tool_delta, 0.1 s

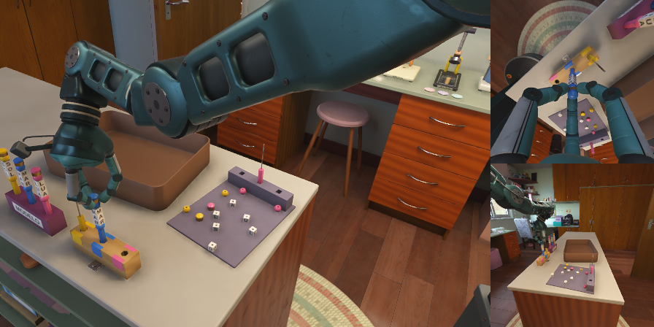R -259 448 522, 0 100 0, 16 0 99, 16, tips 0 -15 153, 15 9 152, -14 8 153. Base. Camera 614, 3 56 83, 100 -6 0

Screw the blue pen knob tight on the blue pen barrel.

R499501501500499498498t500499500i501500500m502499500 B500500500
